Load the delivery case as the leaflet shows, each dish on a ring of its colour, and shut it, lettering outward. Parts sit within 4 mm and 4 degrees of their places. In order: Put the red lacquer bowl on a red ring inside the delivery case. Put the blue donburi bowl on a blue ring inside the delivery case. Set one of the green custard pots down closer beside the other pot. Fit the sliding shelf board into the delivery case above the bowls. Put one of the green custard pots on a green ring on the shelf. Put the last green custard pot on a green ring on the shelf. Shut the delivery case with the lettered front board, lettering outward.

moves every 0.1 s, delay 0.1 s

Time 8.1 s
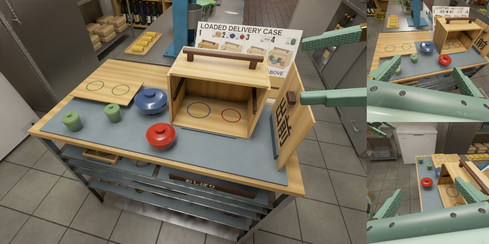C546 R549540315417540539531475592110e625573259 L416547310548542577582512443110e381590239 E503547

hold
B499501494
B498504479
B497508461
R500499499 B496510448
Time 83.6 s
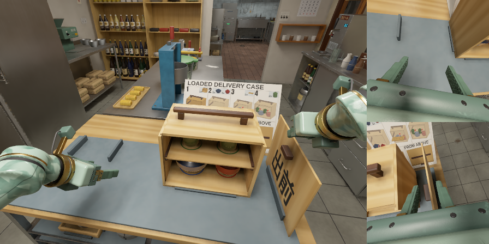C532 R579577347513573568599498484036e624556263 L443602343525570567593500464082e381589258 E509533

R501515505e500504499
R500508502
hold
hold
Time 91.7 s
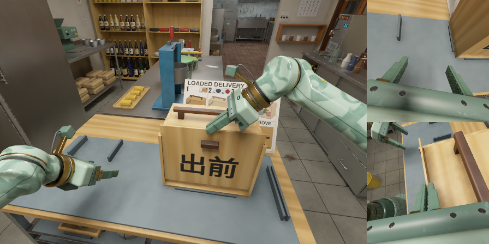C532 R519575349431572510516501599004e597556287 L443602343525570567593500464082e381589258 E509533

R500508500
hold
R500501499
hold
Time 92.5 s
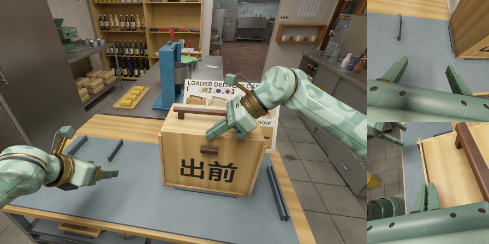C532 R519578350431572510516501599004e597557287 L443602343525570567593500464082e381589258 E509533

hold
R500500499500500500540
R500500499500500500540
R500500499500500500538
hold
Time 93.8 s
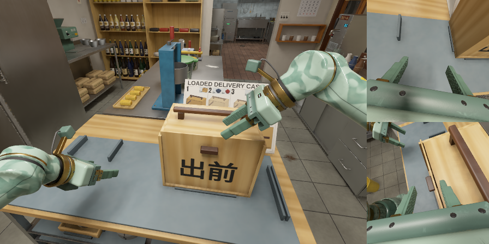C532 R531567341434572521531500595050e611554278 L443602343526570567593500464082e381589258 E509533

R528489470500515500500
R522491476499512500500
R515494484499508500500
R508497492500504500500
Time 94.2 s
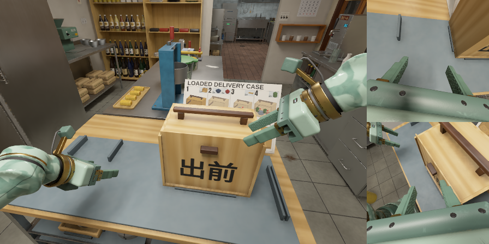C532 R540564331439572532547501588050e622554268 L443602343526570567593500464082e381589259 E509533

R503499497500502500500
hold
hold
hold
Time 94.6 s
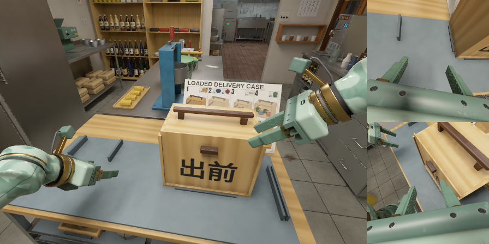C532 R541564330439572533549501587050e622554267 L443602343525570567593500464082e381589258 E509533

hold
hold
hold
hold
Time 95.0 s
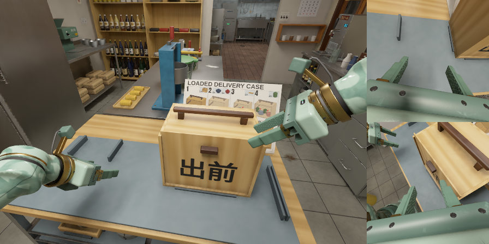C532 R541564330439572533549501587050e622554267 L443602343525570567593500464082e381589258 E509533

hold
hold
hold
hold
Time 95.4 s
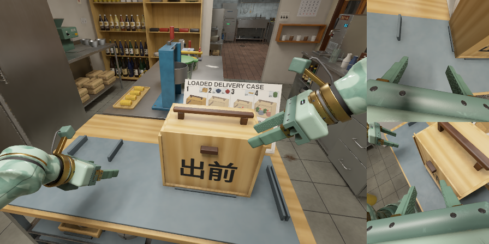C532 R541564330439572533549501587050e622554267 L443602343525570567593500464082e381589258 E509533

done
